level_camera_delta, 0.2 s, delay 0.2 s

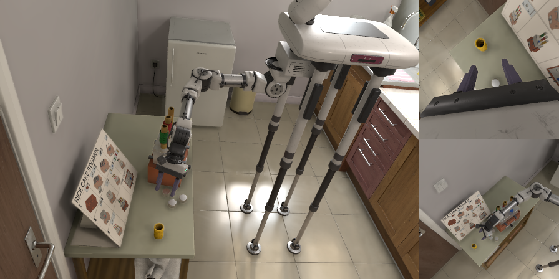R -58 953 848, -19 87 -46, -93 0 38, 55. Base. Camera 1113, 8 62 78, 99 -12 0

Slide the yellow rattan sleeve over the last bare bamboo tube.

R501569431499503500500 B500500500
